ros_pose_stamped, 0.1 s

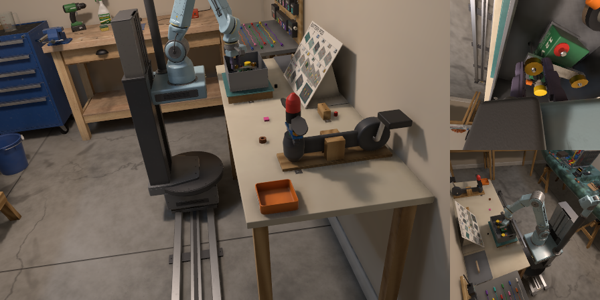R 333 -209 949, 0 0 -100, 80 60 0, 24. Base. Camera 225 -1924 1539, 1 85 -52, 99 -7 -11
pose: {position: {x: 0.3330, y: -0.2093, z: 0.9491}, orientation: {x: -0.450, y: -0.893, z: -0.002, w: 0.000}}
gripper: {position: 0.0244}
base: {forward: 0.0000, left: 0.0000, turn_left: 0.000}

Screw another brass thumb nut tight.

pose: {position: {x: 0.3331, y: -0.2093, z: 0.9491}, orientation: {x: -0.450, y: -0.893, z: 0.000, w: 0.004}}
gripper: {position: 0.0346}
